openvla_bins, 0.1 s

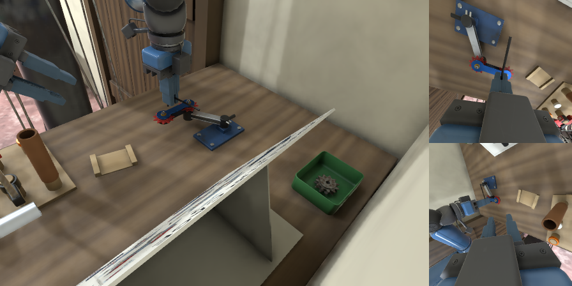R -244 -88 426, 51 22 83, -52 85 10, 26. L -100 -102 612, -6 72 69, -59 53 -61, 3. Base. Camera 1276, 6 -73 -68

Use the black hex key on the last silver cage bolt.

128 128 128 128 128 128 71 125 130 127 129 120 119 0 128 128 128
